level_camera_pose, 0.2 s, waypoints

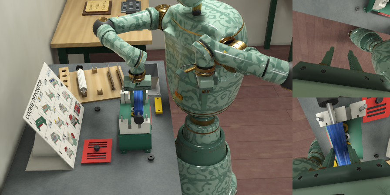R -57 954 1387, 0 100 0, -100 0 -3, 37. L 178 797 1152, 1 100 0, -2 0 100, 42. Base. Camera 1125, -1 56 83, 100 2 0
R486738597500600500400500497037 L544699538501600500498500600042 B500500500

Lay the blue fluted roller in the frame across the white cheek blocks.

R486741597499600500400499497025 L545699538501600500499500600042
